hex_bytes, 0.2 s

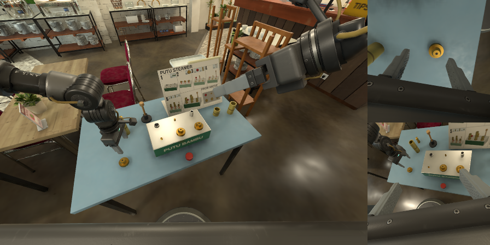R 115 167 256, -58 68 44, 71 16 69, 110. L -278 512 306, 0 100 0, 2 0 -100, 70. Base. Camera 647, 0 76 65, 100 0 0

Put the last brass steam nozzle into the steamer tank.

8008008008008008000007768828C480180165E5D3800800800
